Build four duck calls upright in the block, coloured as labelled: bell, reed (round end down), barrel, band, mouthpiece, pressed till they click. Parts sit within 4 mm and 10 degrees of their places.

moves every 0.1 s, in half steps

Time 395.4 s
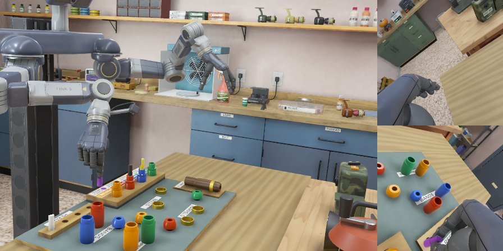C512 R445594526499600503508503400000t514536624i518552626m506543564r490541557l479540552e375541514 L528545640499600500405499531096t515512623i521394624m504394625r487393622l472396602e484536711

R553484561506468499500
R538500543504472501500
R520508521503478499500i502487495m500501500r500502499l500501499
R504510508503488499500
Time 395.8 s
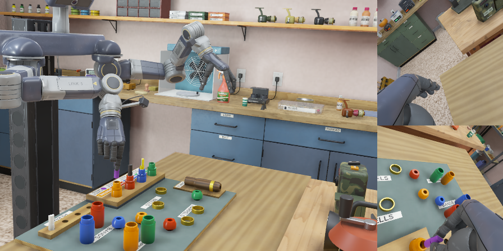C512 R454593535498600506528506404000t515536624i516552626m506544563r490542556l478541551e381539515 L529546640499600500405499531096t515512623i521394624m504394625r487393622l472396602e484536711

hold
R497500501501500498500
hold
R499500502
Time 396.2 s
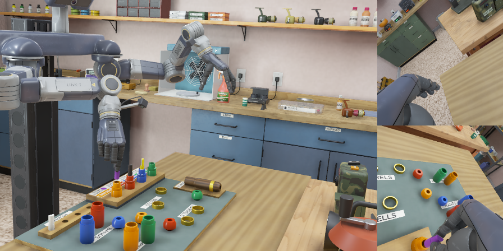C512 R454593535499600507530507405000t515536624i516553626m506545563r490543556l478542551e381539514 L529546640499600500405499531096t515512623i521394624m504394625r487393622l472396602e484537711

R496502502493500495500
R495504504490500490500
R496506502493500493500
R497508501
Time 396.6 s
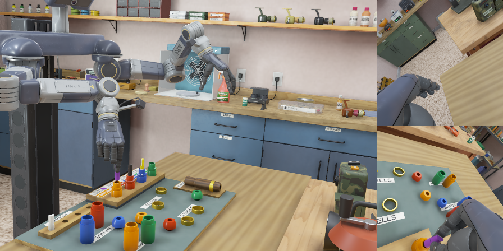C512 R454594536503600502530501405000t515536624i516553626m506545563r490543556l478542551e380540514 L529546640499600500405499531096t515512623i521394624m504394625r487393622l472396602e484537711

R499510502
R499510502
R497510501
R497510501
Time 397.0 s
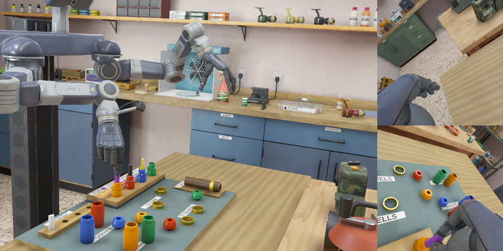C512 R454597536503600502530501405000t515536624i516553626m506545563r490543556l478542551e380541514 L529546640499600500405499531096t515512623i521394624m504394625r487393622l472396602e484537711

R497510501
R500510500
R500512500
R497512501
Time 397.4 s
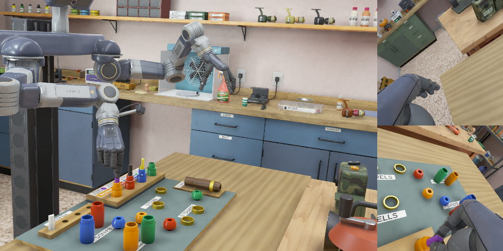C512 R454599536503600502530501405000t515536624i516553626m506545563r490543556l478542551e380542515 L529546640499600500405499531096t515512623i521394624m504394625r487393622l472396602e484537711

R497512501
R497512501
R497514501
R499518502e504500501
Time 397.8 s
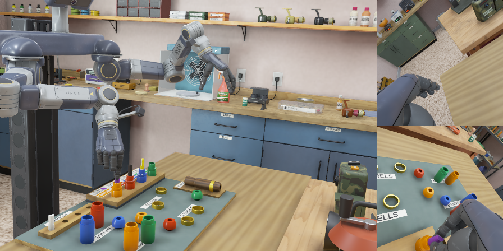C512 R454600535503600502530501405000t515536624i516552626m506545563r490543556l478542551e380543515 L528545640499600500405499531096t515512623i521394624m504394625r487393622l472396602e484537711

R499520502e504502501
R499524502t501515495i503484494
R499528502
R498534503
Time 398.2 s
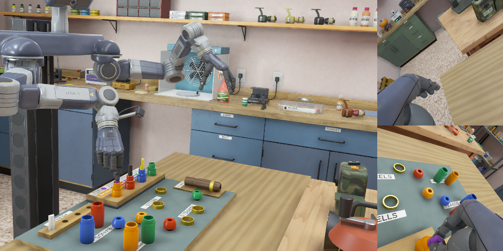C512 R454600535504600501530499405000t515534625i519550625m506545563r490543556l478542551e380543515 L528545640499600500405499531096t515512623i521394624m504394625r487393622l472396602e484537711

R498536506
R497540508
R501502498500500500500
hold
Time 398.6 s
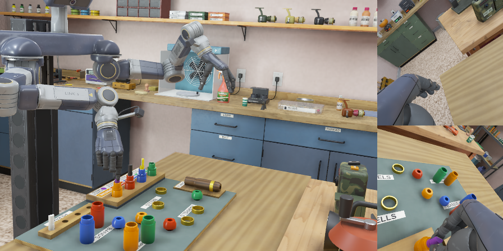C512 R454600534505600501529499404000t515533625i520548625m506545563r490543556l478542551e380543515 L528545640500600500405500531096t515512623i521394624m504394625r487393622l472396602e484537711

hold
hold
Rt505518495
hold
